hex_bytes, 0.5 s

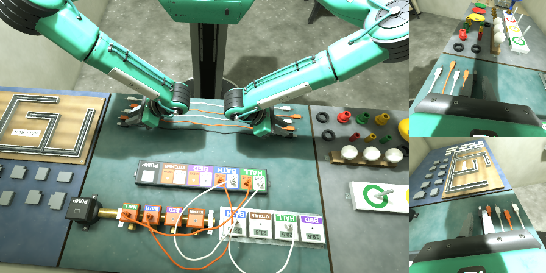R -249 674 402, -82 58 6, 7 1 100, 22. L 256 681 361, 81 58 -6, -7 0 -100, 22. Base. Camera 747, 0 90 44, 100 0 0

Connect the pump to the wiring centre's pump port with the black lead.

70A82A9218008107F0CD37187B789B7F88137FDCD2800800800
